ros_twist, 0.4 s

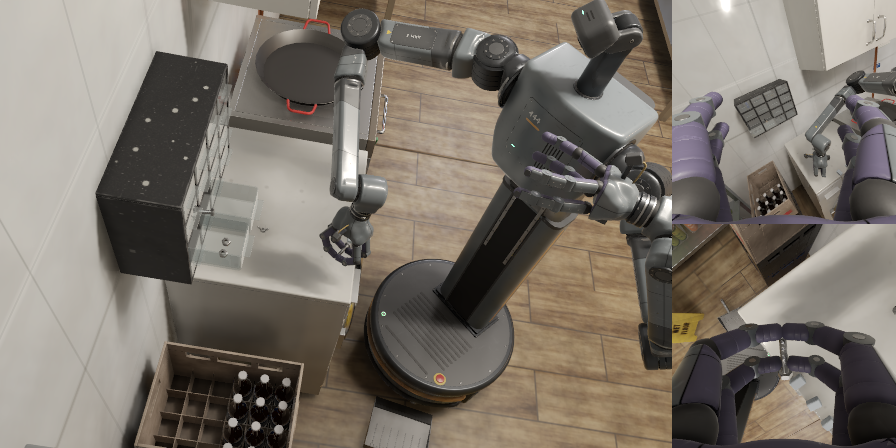R 506 -208 963, 23 1 -97, 21 -98 4, 0, tips 22 -9 155, 22 6 155, -22 12 155, -22 -12 155. L 405 108 1633, 38 -92 -7, -88 -33 -34, 151, tips 22 88 176, 22 -88 176, -22 -88 176, -22 88 176. Camera 1226 370 2448, -43 -37 -82, -78 62 13

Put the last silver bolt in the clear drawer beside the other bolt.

right_twist: {linear: {x: 0.095, y: -0.018, z: 0.210}, angular: {x: 0.03, y: -0.49, z: -0.50}}
right_gripper: {position: 0.000}
right_thumb: {thumb_x: 0.000, thumb_y: 0.000, thumb_z: 0.000}
right_index: {index_x: 0.000, index_y: 0.000, index_z: 0.000}
right_middle: {middle_x: 0.000, middle_y: 0.000, middle_z: 0.000}
right_ring: {ring_x: 0.000, ring_y: 0.000, ring_z: 0.000}
left_twist: {linear: {x: 0.000, y: 0.000, z: 0.000}, angular: {x: 0.00, y: 0.00, z: 0.00}}
left_gripper: {position: 0.151}
left_thumb: {thumb_x: 0.000, thumb_y: 0.000, thumb_z: 0.000}
left_index: {index_x: 0.000, index_y: 0.000, index_z: 0.000}
left_middle: {middle_x: 0.000, middle_y: 0.000, middle_z: 0.000}
left_ring: {ring_x: 0.000, ring_y: 0.000, ring_z: 0.000}
